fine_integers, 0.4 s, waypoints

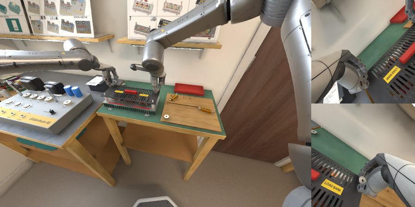R 632 -52 97, 0 0 -100, 94 -35 0, 17, tips 16 35 134, 26 68 136, 6 69 135, -11 45 63. L 716 211 98, -1 0 -100, -85 52 1, 18, tips 16 -36 134, 26 -69 136, 7 -69 135, -11 -44 63. Base. Head -5 41. Camera 140 -6 421, 75 -6 -65, -8 -100 0
63202,-5209,9669,25842,17850,-21,1722,1600,3490,13387,2635,6796,13581,615,6867,13498,-1081,4484,6290,71603,21125,9771,15356,-27340,-120,1752,1611,-3555,13381,2616,-6913,13566,697,-6941,13512,-1063,-4403,6329,0,0,0,-823,7078

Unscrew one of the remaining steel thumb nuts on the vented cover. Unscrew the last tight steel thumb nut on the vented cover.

63144,-5338,9680,16690,26682,6,248,1651,4646,13036,2476,5928,13352,612,6325,13303,-1081,4546,6090,71607,20957,9806,24739,-19408,-35,309,1661,-4703,13028,2465,-6312,13370,682,-6334,13310,-1062,-4481,6134,-12,20,2,-818,7078
